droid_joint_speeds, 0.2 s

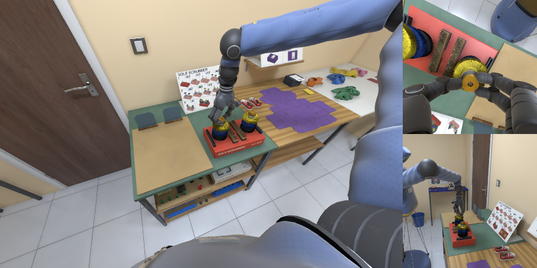R joints 119 44 -119 121 -73 13 44, 658 -242 957, 1 0 -100, -49 87 0, 23, tips 0 -25 158, 15 21 160, -15 20 160. Torso joints 636. Head -12 47. Camera 134 -23 1452, 67 -14 -73, -21 -98 0

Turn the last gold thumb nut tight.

[-0.07, 0.04, 0.09, 0.00, -0.07, -0.03, 1.78, 0.94, 0.000, 0.000, 0.000, 0.000, 0.000, 0.000, 0.000, 0.000, 0.000, 0.006, 0.00, 0.00]
